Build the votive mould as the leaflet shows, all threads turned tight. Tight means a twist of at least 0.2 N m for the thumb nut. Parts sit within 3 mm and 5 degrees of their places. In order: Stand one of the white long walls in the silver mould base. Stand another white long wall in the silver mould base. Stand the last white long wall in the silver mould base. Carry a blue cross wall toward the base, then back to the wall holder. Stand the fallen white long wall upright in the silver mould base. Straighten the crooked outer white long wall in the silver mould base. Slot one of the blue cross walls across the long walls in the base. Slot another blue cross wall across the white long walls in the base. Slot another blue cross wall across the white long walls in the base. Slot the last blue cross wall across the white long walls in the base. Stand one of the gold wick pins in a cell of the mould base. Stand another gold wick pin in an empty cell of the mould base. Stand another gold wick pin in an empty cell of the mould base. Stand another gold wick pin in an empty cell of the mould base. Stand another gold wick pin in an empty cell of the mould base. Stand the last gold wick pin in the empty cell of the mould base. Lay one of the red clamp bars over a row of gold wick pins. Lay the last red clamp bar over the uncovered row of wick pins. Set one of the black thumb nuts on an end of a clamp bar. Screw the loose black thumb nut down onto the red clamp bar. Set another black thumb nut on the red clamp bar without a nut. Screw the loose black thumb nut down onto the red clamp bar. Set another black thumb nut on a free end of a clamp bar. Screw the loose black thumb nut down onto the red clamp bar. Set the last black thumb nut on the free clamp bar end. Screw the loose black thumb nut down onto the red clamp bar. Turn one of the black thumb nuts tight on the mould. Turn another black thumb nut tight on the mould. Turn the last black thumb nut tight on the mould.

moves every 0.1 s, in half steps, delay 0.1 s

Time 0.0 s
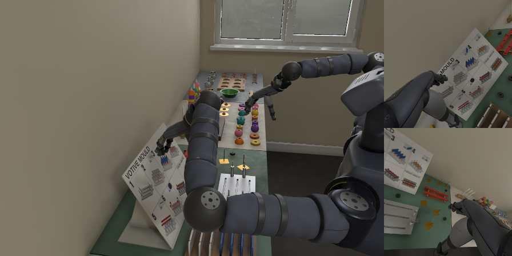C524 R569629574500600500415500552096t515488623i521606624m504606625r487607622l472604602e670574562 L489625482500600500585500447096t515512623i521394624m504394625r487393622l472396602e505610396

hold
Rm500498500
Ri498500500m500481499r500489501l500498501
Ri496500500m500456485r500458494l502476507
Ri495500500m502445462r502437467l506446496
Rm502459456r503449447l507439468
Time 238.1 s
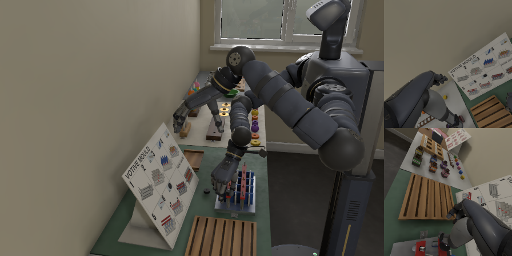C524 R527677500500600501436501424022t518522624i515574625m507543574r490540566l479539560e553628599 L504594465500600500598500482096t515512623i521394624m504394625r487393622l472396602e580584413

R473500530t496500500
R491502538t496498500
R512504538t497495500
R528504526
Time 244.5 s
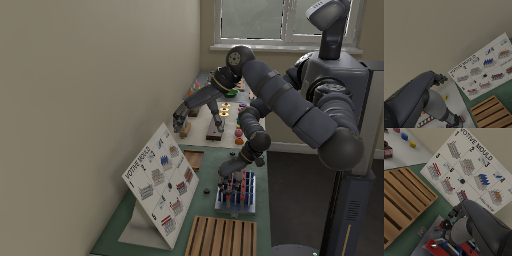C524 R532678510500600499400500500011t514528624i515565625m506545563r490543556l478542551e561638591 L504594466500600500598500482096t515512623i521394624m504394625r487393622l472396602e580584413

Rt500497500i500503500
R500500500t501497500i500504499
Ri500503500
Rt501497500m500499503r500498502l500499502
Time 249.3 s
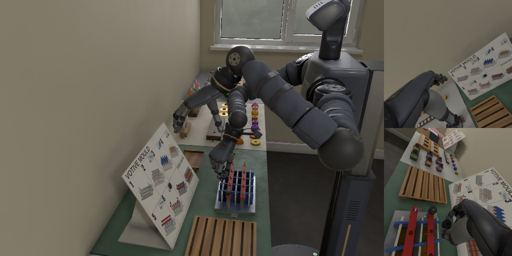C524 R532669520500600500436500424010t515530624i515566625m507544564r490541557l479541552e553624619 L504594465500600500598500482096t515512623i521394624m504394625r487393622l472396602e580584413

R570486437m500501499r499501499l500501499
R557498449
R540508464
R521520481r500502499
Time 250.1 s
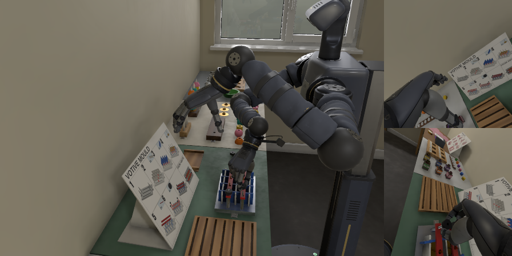C524 R544671508500600500436500424011t515530624i515566625m507545563r490543556l478542551e553628607 L504594465500600500598500482096t515512623i521394624m504394625r487393622l472396602e580584413

hold
R501504501
R501508501
R501510501
R501510501
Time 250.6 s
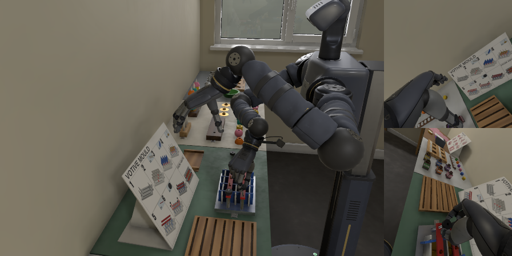C524 R545672508500600500436500423011t515530624i515566625m507545563r490543556l478542551e553629607 L504594465500600500598500482096t515512623i521394624m504394625r487393622l472396602e580584413

R501510501
R501510501
R500512500
R500512500
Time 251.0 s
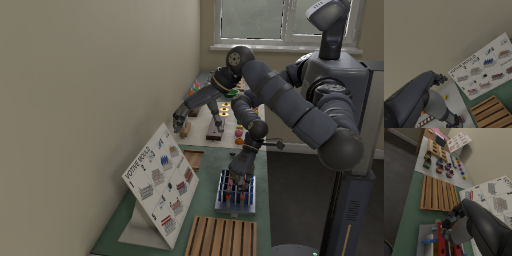C524 R545675508500600500436500424011t515530624i515566625m507545563r490543556l478542551e554630607 L504594465500600500598500482096t515512623i521394624m504394625r487393622l472396602e580584413

R500510500
R500510500
R500510500
R500508500
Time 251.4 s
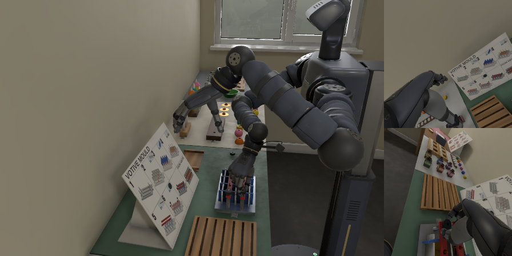C524 R545677508500600500436500423011t515530624i515566625m507545563r490543556l478542551e555631607 L504594465500600500598500482096t515512623i521394624m504394625r487393622l472396602e580584413

R501506501
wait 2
R499500501t500505499i501494499
Rt500502500i500498500
Rt500499500i500501500
Rt500498500i500502500
Rt500497500i500503500
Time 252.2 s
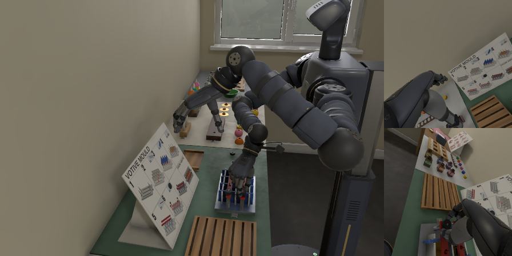C524 R545677508500600500436500423013t516528624i515567625m507545563r490543556l478542551e555631608 L504594465500600500598500482096t515512623i521394624m504394625r487393622l472396602e580584413

R500500500t500495500i500505500m500500501
Rt500493500i500506500m500499505r500499502l501498503
Rt500494500m500498507r500498506l501498505
Rm500498508r500498505l500499504
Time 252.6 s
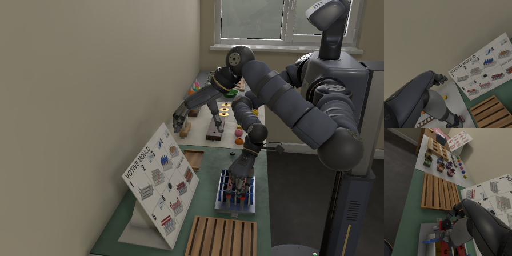C524 R545677508500600500436500424022t515521624i515573625m507544567r490542558l479540553e555631608 L504594465500600500598500482096t515512623i521394624m504394625r487393622l472396602e580584413

Rt500498500m500500506r500497504l500499502
Rr500498503l500500502
Rm500501502r500499503
R500498500
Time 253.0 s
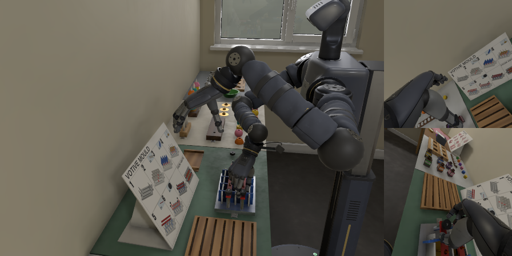C524 R545677508500600500436500423024t515520624i515574625m507544573r490539563l478539557e555631608 L504594465500600500598500482096t515512623i521394624m504394625r487393622l472396602e580584413

R497498500l500500502
R495498497r500501501
R491498492r500501501
R489498488r500501501l501500501e505508490
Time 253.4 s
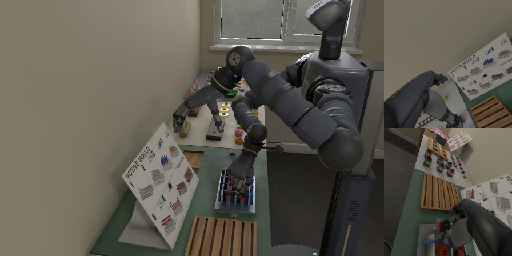C524 R544677507500600500436500423024t515520624i515574625m507544574r490540565l478539559e555631607 L504594465500600500598500482096t515512623i521394624m504394625r487393622l472396602e580584413

Rr500500501
Rr500500501
R500498500
hold
R500500494t500502500
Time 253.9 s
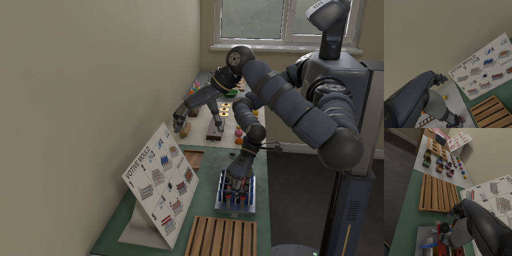C524 R543677506500600500436500423026t515518624i515574625m507544574r490540566l479539559e555632606 L504594466500600500598500482096t515512623i521394624m504394625r487393622l472396602e580584413

R504500480e512518481
R506498465e519528464
R495496459t502506499
R478498463t503509499
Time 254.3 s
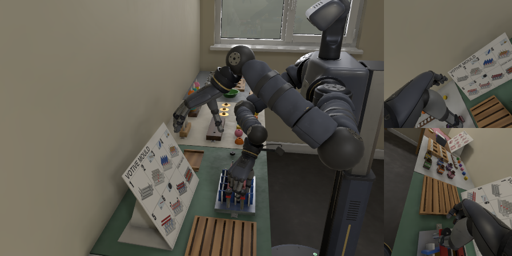C524 R543677501500600500436500423031t516513625i515574625m507544574r490540566l479539559e558636600 L504594466500600500598500482096t515512623i521394624m504394625r487393622l472396602e580584413

R463498482499500501500t501510499
R457498503t498509499
R467500526t497504500
R485500535t497501500
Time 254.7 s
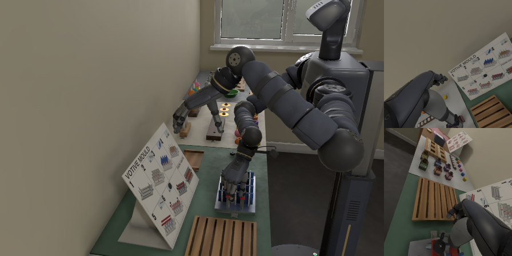C524 R536676500500600500436500424020t516524624i515574625m507544574r490540566l479539559e557634600 L504594465500600500598500482096t515512623i521394624m504394625r487393622l472396602e580584413

R505502536t499497500
R521504530t499495500
R535504515t500494501
R540502497t502493501
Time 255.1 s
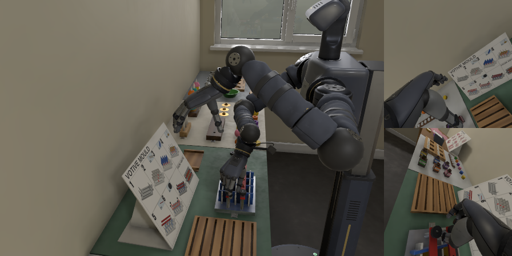C524 R539677506500600500436499423021t511523623i515574625m507544574r490540566l479539559e558636606 L504594465500600500598500482096t515512623i521394624m504394625r487393622l472396602e580584413

R535500477t505493501
R523498463t507497501
R502498458t509502501
R481498463t507507500
